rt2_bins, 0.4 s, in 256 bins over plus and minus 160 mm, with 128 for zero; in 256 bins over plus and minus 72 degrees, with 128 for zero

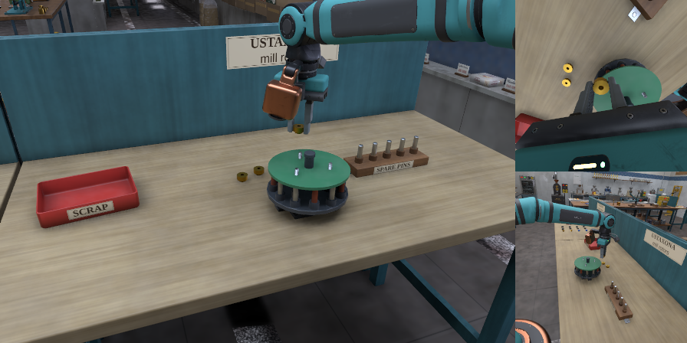R 667 -184 948, -1 0 -100, -96 -29 1, 27. Base. Camera 225 545 1294, 53 -70 -48, -79 -61 0

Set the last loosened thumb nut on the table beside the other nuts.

0 170 111 63 128 128 78 255 128 128 128
